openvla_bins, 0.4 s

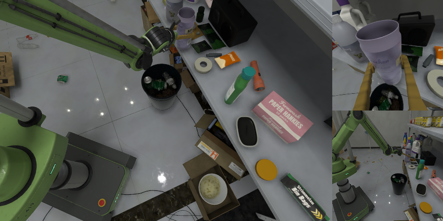R 88 -392 846, 49 -48 73, 82 53 -21, 80. Camera 739, 0 -38 -93

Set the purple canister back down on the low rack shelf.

128 130 132 128 128 128 189
